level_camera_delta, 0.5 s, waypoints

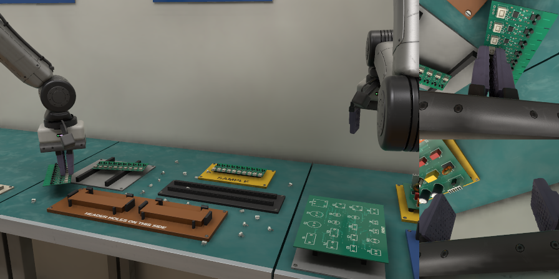R 364 234 868, 8 99 11, -83 0 56, 94. L -326 337 907, 2 100 4, -97 3 -25, 6. Base. Camera 1186, 0 28 96, 100 0 0

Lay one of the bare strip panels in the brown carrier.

R500500500500500500500 L532496456499588501499
